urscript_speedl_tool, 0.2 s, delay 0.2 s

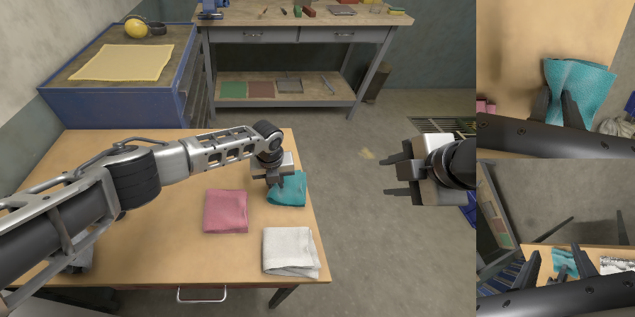R 311 351 258, 0 87 50, 2 50 -87, 50. L 113 528 360, 24 97 4, 97 -24 -3, 22. Base. Head 0 49. Camera 1348, 0 75 66, 100 0 0

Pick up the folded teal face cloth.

speedl(in_tool([0.000, 0.000, 0.000, 0.00, 0.00, 0.00]), a=5) # right
rq_move(139) # right
speedl(in_tool([0.004, 0.000, 0.002, -0.03, 0.00, 0.00]), a=5) # left
rq_move(236) # left
set_base([0.000, 0.000, 0.00])
set_head([0.00, 0.00])
